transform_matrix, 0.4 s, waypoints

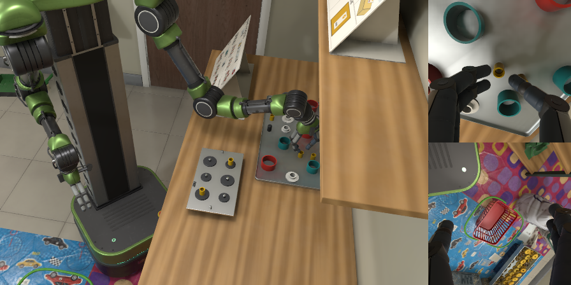R 174 -219 687, 34 0 -94, 94 0 34, 126, tips 0 -75 146, 12 74 147, -12 74 147. L 567 558 878, 0 0 -100, 45 89 0, 24, tips 0 21 145, 12 -20 146, -12 -20 147. Base. Camera 1244 -374 2012, -56 42 -72, 57 82 3
right matrix: 0.000 0.939 0.343 0.174 1.000 0.001 -0.001 -0.219 -0.002 0.343 -0.939 0.687; gripper: 0.126; thumb: 0.000 -0.075 0.146; index: 0.012 0.074 0.147; middle: -0.012 0.074 0.147
left matrix: -0.894 0.448 -0.001 0.567 0.448 0.894 -0.004 0.558 -0.001 -0.004 -1.000 0.878; gripper: 0.024; thumb: 0.000 0.021 0.145; index: 0.012 -0.020 0.146; middle: -0.012 -0.020 0.147
base: 0.000 0.000 0.000

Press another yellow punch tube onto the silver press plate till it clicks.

right matrix: 0.000 0.939 0.343 0.174 1.000 0.001 -0.002 -0.220 -0.002 0.343 -0.939 0.687
left matrix: -0.895 0.447 0.001 0.569 0.447 0.895 0.001 0.558 -0.001 0.002 -1.000 0.872; middle: -0.012 -0.019 0.147
